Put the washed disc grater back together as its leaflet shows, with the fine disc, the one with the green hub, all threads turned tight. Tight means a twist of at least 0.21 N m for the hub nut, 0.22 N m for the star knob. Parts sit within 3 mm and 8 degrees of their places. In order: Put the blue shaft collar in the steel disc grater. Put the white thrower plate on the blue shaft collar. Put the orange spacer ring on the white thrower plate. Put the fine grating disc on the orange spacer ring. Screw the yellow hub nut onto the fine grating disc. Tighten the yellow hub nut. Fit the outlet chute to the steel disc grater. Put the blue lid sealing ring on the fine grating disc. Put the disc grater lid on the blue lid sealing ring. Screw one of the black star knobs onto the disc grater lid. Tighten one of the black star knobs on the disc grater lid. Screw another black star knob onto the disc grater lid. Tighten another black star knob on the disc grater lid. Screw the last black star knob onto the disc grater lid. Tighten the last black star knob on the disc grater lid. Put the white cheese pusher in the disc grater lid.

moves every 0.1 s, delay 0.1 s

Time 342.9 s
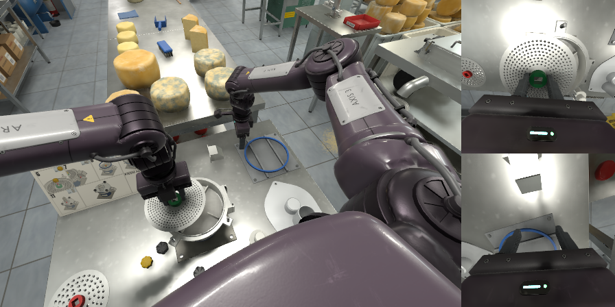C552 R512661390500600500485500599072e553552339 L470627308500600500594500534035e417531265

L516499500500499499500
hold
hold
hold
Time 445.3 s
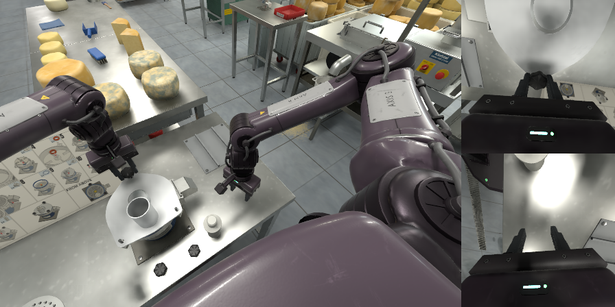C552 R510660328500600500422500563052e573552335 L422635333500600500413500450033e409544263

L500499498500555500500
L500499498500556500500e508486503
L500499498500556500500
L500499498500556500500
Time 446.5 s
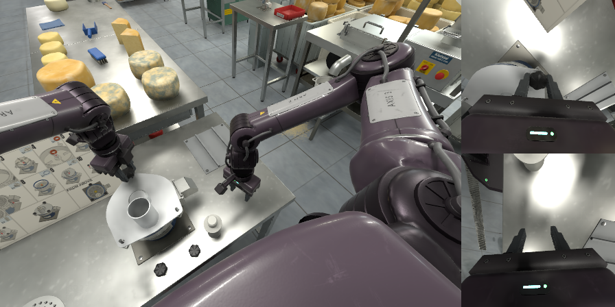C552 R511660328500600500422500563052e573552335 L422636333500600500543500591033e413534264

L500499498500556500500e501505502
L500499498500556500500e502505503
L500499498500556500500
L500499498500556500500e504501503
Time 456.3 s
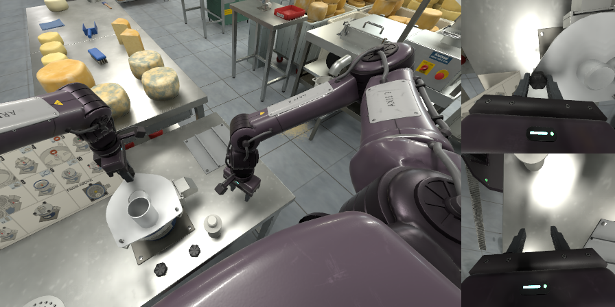C552 R511661328500600500422500563052e573552335 L422636333500600500538500408045e414534264

hold
hold
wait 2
L499485496501497500500
R499498497 L498472493501491500505
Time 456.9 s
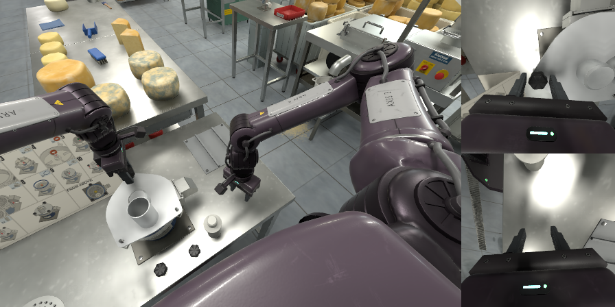C552 R510661328500600500422500563052e573552335 L422636332500600499538499408047e413532263

R492491489 L495473485500477500500
R484483480 L492482477500463500500
R476475471 L489492473500456500500
R471471465 L488499471500453500500
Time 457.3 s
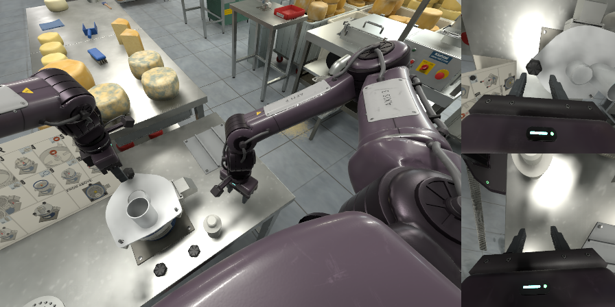C552 R506656323500600500422500563052e567550337 L419626326500600501572501431052e404529255

R468474462e456489508 L489504471500452499500
R467480460 L489505472500452499500
R465488457 L490505472500452500500
R464497456 L490504473500452500500e484505481
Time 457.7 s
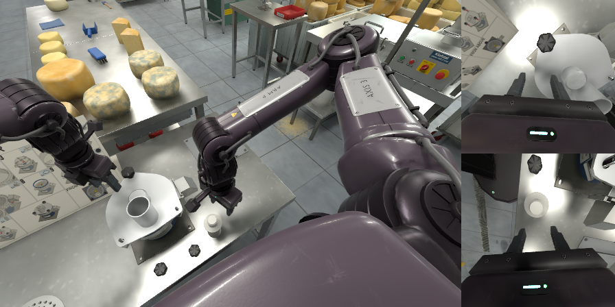C552 R492645307500600500422500563052e547546340 L415627314500600501600500496052e394534245

R464507456 L490505472500452500500e487502482
R466515459 L490505472500452500500e486505479
R475530469 L490506472500452500500e488503479
R486542481 L490505473500452500500e489501478
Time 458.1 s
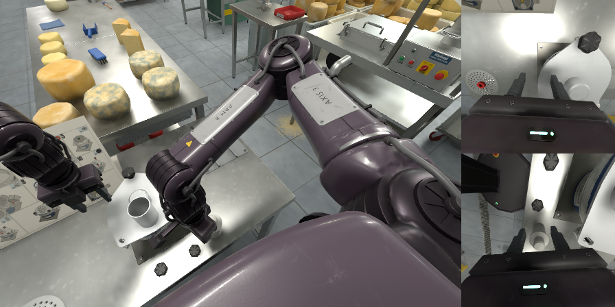C552 R477650289500600500422500563052e522554336 L411630302500600501577500564052e387535235

R495540492 L491506473500452499500e489505477
R500530498 L492510473499452500500
R502516500 L492516473499452500500
L491521473500452500500
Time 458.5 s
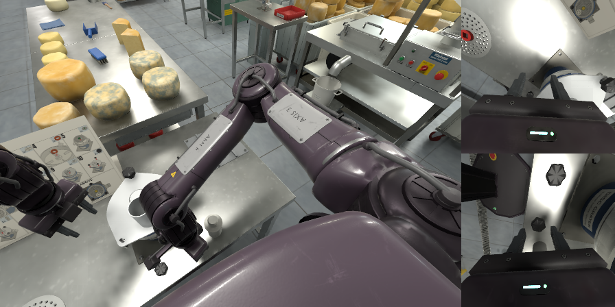C552 R474666285501600500422501563052e518562333 L406634291500600500515500599052e382540224

R501500500 L490526473500452500500
L491529473500452500500e494518481
L491529473500452500500e495515480
L491529473500453500500e496521478
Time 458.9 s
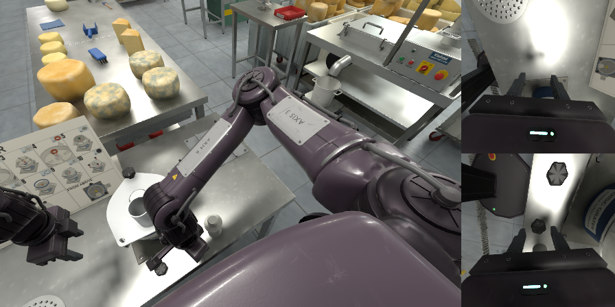C552 R474667286500600500422500563052e518563333 L401646279500600500445500583052e379548214

L491528474500455500500e497520477
R501499500 L492525477500458500500
L494519482500467500500
L496514487500477500500
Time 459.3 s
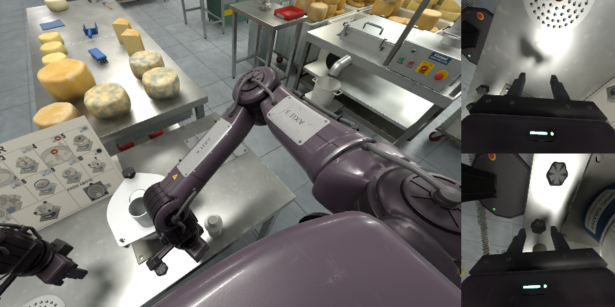C552 R474666286500600500422500563052e518563334 L397658269500600500405500532052e379555205

L499506493500488500500
hold
hold
L501499500500500500500
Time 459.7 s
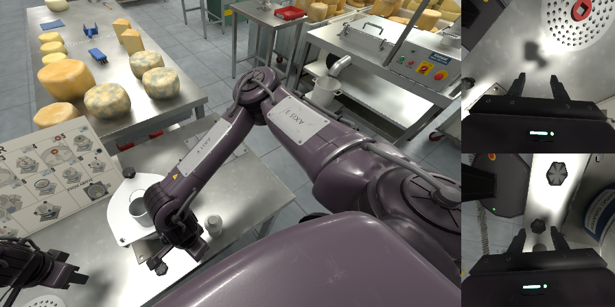C552 R474666286500600500422500563052e518563334 L396661266500600500402500517052e379556203

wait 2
R502500500
hold
R502499499
hold
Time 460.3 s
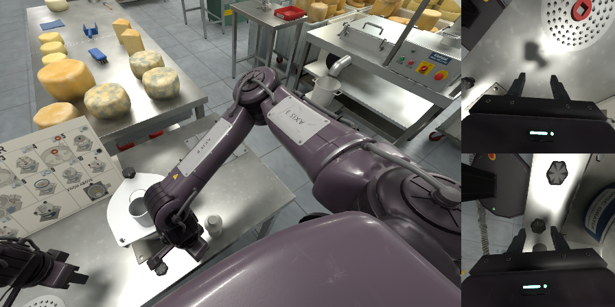C552 R474666286500600500422500563052e519563334 L396661266500600500401500517052e379556203

hold
R501509500501498500500
R501517501501497500500
R501520500
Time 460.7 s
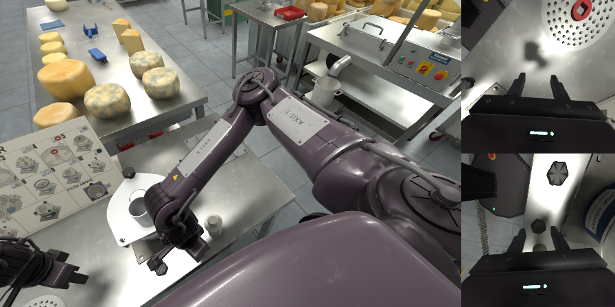C552 R474669286500600501421500561052e517565333 L396661266500600500401500517052e379556203

R501518500
R501511500
hold
hold
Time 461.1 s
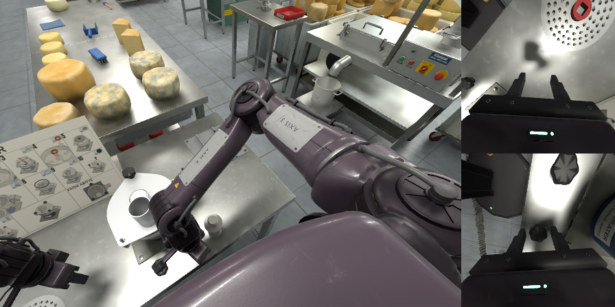C552 R474675286500600501420500561052e517568332 L396661266500600500401500517052e379556203

R502499499500500501460
R501499500500500501460
R501500500500500500460
R501500500500500500460
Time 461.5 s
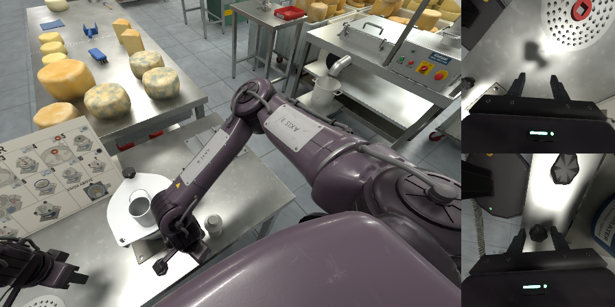C552 R474675286500600501420499561041e517568332 L396661266500600500402500517052e379556203

R501499499500500500466
hold
hold
hold
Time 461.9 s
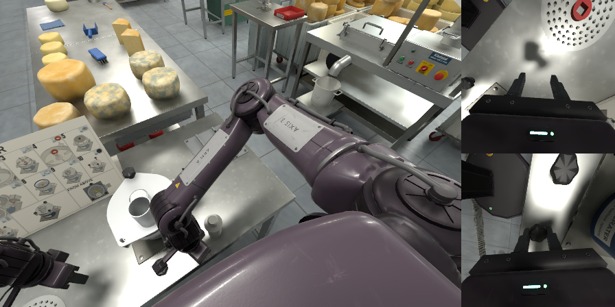C552 R474675286500600501420500561033e517568332 L396661266500600500401500517052e379556203

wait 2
R502484500
R502467500
R501452501499499500500
R500443501499498499500
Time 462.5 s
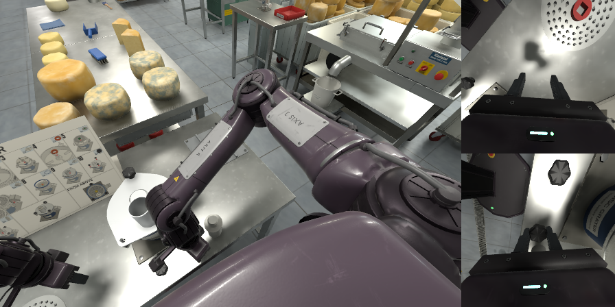C552 R474663286500600500420500560033e519560334 L396661266500600500402500517052e379556203

R499439504500495499500e505457504 Le500501502
R497439509501490500500e505447500
R493442516500481500500e510438496
R489446523500473500500e515443494
